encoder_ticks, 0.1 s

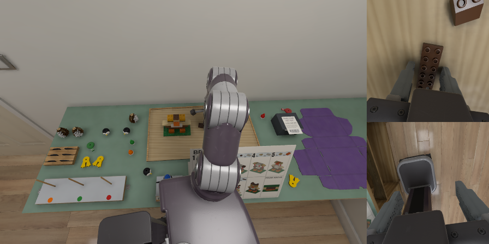R joints -5 -2 35 124 0 23 5, 307 -165 239, 0 0 -100, 0 -100 0, 94. L joints 74 44 52 64 0 20 -93, 172 569 25, 0 1 -100, -33 -94 -1, 46. Torso joints 804. Base. Head 81 57. Camera -48 72 867, 9 54 -84, 99 -16 0
1991,2028,2449,3459,2049,2304,2104,94,2886,2550,2636,2772,2051,2276,987,46,804,0,0,2048,2968,2695

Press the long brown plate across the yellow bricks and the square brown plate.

1992,2029,2449,3458,2049,2304,2103,94,2886,2558,2637,2767,2050,2269,989,44,804,0,0,2048,2967,2695
